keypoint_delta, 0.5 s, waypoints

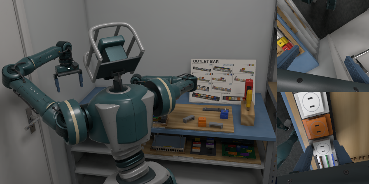R -46 772 1576, 0 100 0, 23 0 97, 50. L -383 521 1401, 0 100 0, -87 0 -49, 110. Base. Camera 836, -2 38 93, 100 6 0

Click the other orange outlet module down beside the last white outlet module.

R561480486500499491501500506 L500500500 B500500500
